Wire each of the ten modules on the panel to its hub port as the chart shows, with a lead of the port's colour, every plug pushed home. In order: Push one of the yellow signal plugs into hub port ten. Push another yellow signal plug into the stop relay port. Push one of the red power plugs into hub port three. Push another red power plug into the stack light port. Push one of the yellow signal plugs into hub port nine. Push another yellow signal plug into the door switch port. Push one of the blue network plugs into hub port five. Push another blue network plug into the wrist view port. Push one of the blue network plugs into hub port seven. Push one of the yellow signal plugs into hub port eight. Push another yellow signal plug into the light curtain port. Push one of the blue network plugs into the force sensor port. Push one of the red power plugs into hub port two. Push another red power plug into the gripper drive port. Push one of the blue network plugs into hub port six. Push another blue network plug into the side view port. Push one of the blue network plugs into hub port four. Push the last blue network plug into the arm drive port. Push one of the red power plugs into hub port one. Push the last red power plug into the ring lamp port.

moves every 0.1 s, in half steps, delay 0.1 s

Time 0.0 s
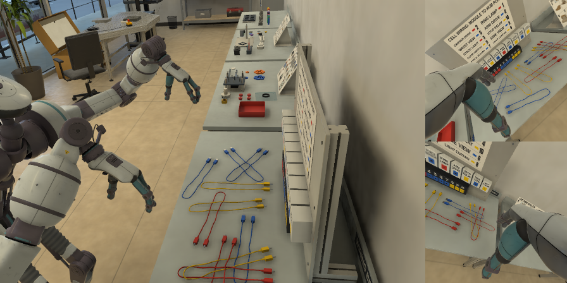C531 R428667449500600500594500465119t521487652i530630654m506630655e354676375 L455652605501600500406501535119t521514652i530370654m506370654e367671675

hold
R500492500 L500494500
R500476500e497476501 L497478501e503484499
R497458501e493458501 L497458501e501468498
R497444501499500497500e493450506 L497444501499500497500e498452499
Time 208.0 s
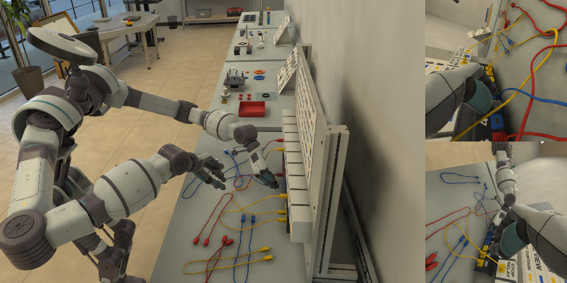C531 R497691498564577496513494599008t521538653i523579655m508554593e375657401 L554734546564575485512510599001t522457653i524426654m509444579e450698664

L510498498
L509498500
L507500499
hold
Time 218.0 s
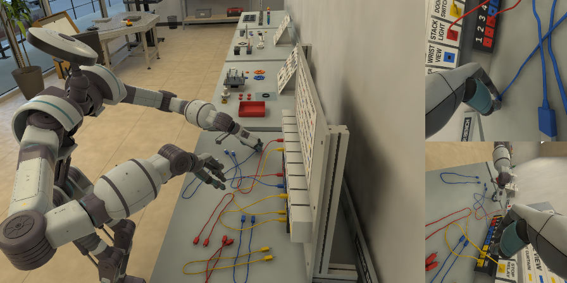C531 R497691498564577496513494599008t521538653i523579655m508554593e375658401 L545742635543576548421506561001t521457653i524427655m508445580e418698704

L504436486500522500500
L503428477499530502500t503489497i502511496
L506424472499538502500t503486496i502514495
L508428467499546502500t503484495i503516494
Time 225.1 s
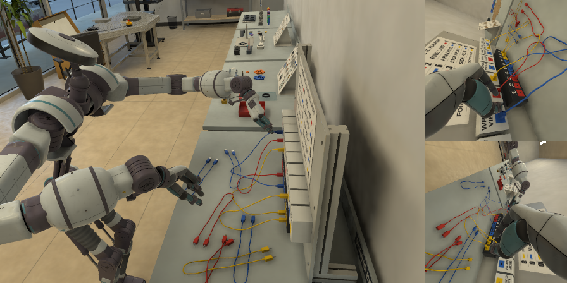C531 R478685471564577496513494599008t521538653i523579655m508554593e342644395 L556696604563577494500507600009t521462653i524421655m509445588e438672700

L496496498m500500502
L498498499m500501502
hold
Lm500501502
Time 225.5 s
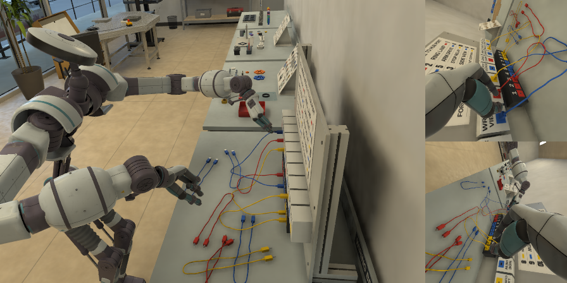C531 R477685471565576496513494599008t521538653i523579655m508554593e341644395 L555695603563577494500507600009t521462653i524421655m509445591e438672700

hold
hold
R475490467 L479500460502484501500t500498500i500503500
R452482435 L461502421503466499500t500496500i500504500
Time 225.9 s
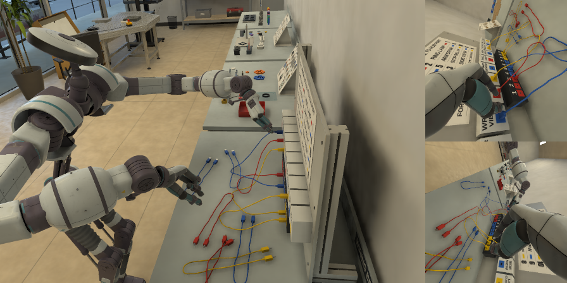C531 R477685471564576496513494599008t521538653i523579655m508554593e342644395 L556695603563577494500507600008t521462653i524421655m509446593e438672701

R437478415 L451498395501460498500i500505500
R434482413e409458512 L451498388501458498500t500496500i500505500
R437482415 L457504386501456498500t500497500i501505500
R443482417 L462506389501456498500t500497500i501505500
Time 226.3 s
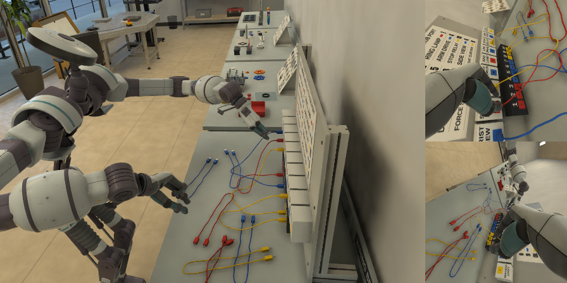C531 R465681455565576496513494599008t521538653i523579655m508554593e323635396 L547696585562578512474507596002t521458653i524427655m509446593e443675693

R448484424 L462510389501456498500t500497500i501505500
R454484436 L461512391501456498500t500496500i500505500
R465488451 L459520390503458499500t500496500i500504500
R477494468 L459526390503458497500t500496500e543530359
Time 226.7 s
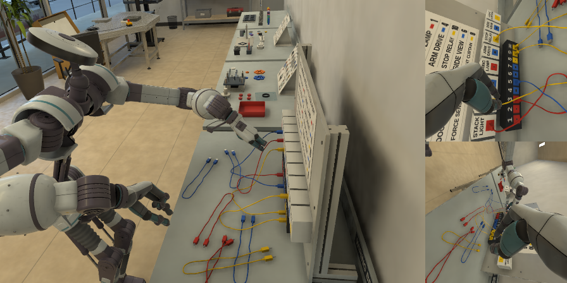C531 R454677440565576497512494599008t521538653i523579655m508554593e308629400 L539698563555578530445507583000t522454653i525433655m509446593e454684670

R491498485 L460530393503458497500t500496500e537524354
L464532394503458499500t500498500e527522350
L464534394503458499500t500495498i501507498m500500499e516520345
L462532393503458499500t501488496i502515495m500500496e508516344
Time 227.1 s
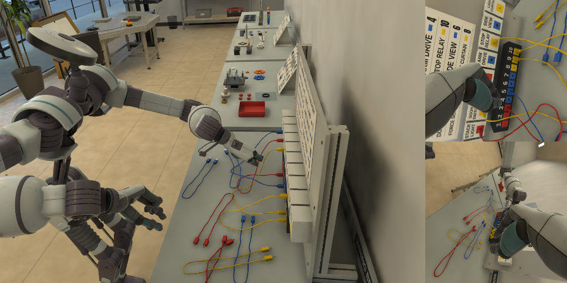C531 R451676435564576496512494599008t521538653i523579655m508554593e305628401 L531704541544577546422506562000t521451653i525434656m509446593e462690640

L462530393503460499500t502480492i504522491e498512342
L463532396503460499500m500500496e489508344
L471534404501462498500t502480493i503518492m500500496e480502358
L481542415501468498500t503478492i504521491m500500496e482490378
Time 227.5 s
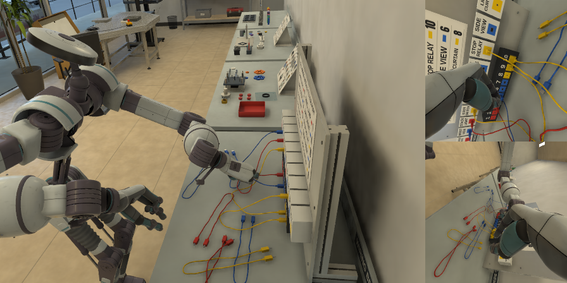C531 R451676435564576496513494599008t521538653i523579655m508554593e305628401 L523711520527577558407506536000t521450653i526437655m509446589e462693608

L500550436503478499500m500500496e493472413
L517556457501486498500i504522491m500500496e501462444
L527558479498492499500m500500496e508464473
R499500502 L527554493m500500496e511468490
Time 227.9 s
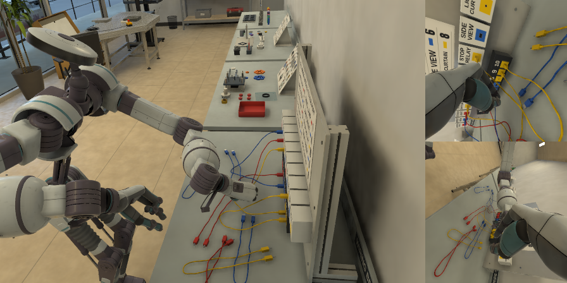C531 R451676435564576496513494599008t521538653i523579655m508554593e305628401 L522721506517576563402506518000t521449653i525436655m509446583e460688587

L521540498i504524490m500499497e512476499
L510522498e508484501
L503512499m500499499
Lt503477491i504524489
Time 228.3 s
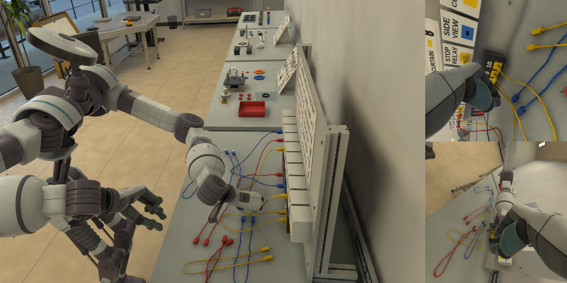C531 R451676435564576496513494599008t521538653i523579655m508554593e304628401 L526730505516576563402506517000t521450653i526437655m509445579e462682585

hold
hold
hold
hold
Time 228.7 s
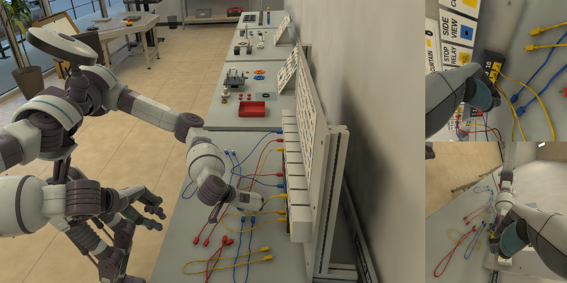C531 R451676435564576496513494599008t521538653i523579655m508554593e304628401 L526730505516576562402506517000t521450653i526437655m509444579e462682586

hold
hold
L502502501
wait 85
Lt503480492i503520491m500500501e503492499
L500502500t502493497i501506497m500501506e504486500
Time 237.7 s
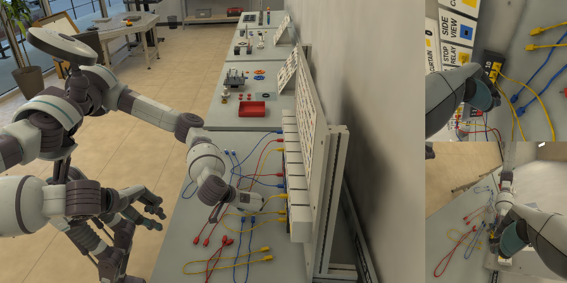C531 R451676435564576496513494599008t521538653i523579655m508554593e304628401 L527731505516577562402506517000t521450653i526437655m509444579e462682586

L501510498t501508500i498490501m500502510e503486497
L500522496t501513501i498485501m500500508e501492492
L498532490i498487500m500500508
L499540488500502500500
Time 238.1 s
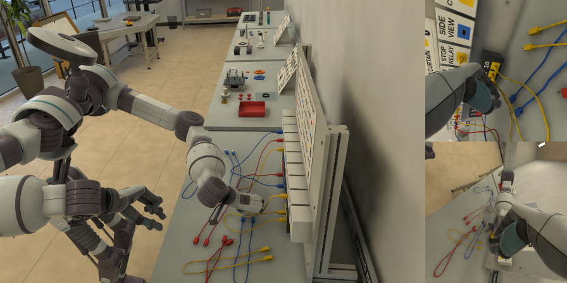C531 R451676435564576496513494599008t521538653i523579655m508554593e304628401 L527733504516576562402506517000t522456653i524428655m509446588e463680585

L498544490i500497500m500500503
L499542497
L500532504
L501520507t500501500i499499500
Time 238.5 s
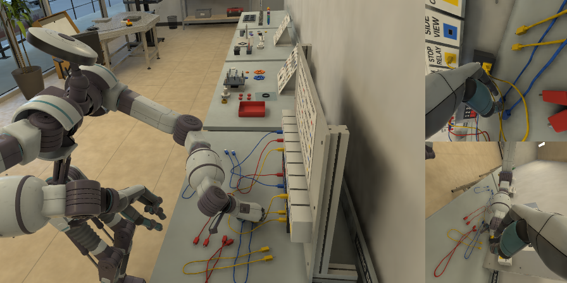C531 R451676435564576496513494599008t521538653i523579655m508554593e304628401 L526741502516576563402506518008t521462653i524421655m509446593e460684583

L501514507
L501510507t500503500i500500499
Li500501499
Lt500504500i500502499
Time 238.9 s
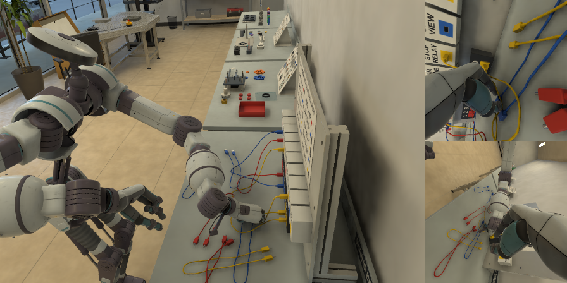C531 R451676435564576496513494599008t521538653i523579655m508554593e304628401 L526744503517577562402507518007t521460653i523419655m509446593e460685584

Lt500503501i500500499
Lt500498500i500504499m500500499
Lt501492498i501509498m500501496
Lt502486496i503515496
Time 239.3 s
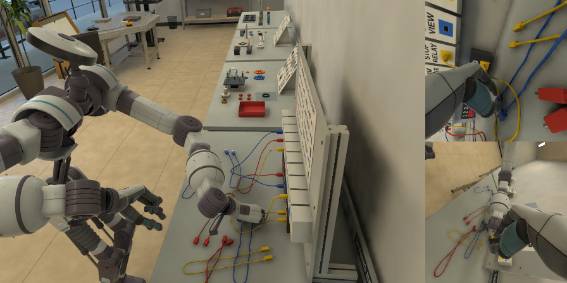C531 R451676435564576496513494599008t521538653i523579655m508554593e304628401 L527744503517577562402507518006t521459652i523421654m509446593e460685584

Li502513496m500500496
Lt501496499i501505499m500500496
Lt501499500i500502500m500500496
L499506502t501500500i500501500m500500496
